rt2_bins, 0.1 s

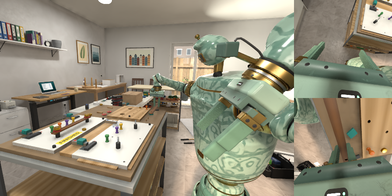R 291 -479 97, 1 0 -100, 92 -39 1, 23. L 369 372 254, 54 -22 -81, -38 -92 -1, 110. Base. Camera 520 610 376, -13 -97 -20, -99 13 2

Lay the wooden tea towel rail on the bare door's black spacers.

0 137 143 133 128 128 128 255 128 128 128 128 128 128 0 128 128 128
